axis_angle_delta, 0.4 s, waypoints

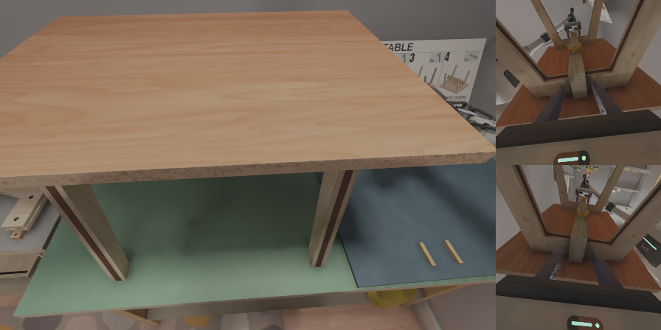R 503 -191 301, -6 93 36, -100 -6 0, 64. L 468 328 302, 6 -93 36, 100 7 0, 64. Base. Head 0 50. Camera 147 0 518, 65 0 -76, 0 -100 0

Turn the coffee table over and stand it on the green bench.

right position: -0.8 -5.5 -1.7; rotation: 0.03 0.01 -1.00 13.8
left position: -1.5 5.4 -1.8; rotation: 0.00 0.01 1.00 13.6
base: 0.0 0.0 0.0
head: -0.2 0.0
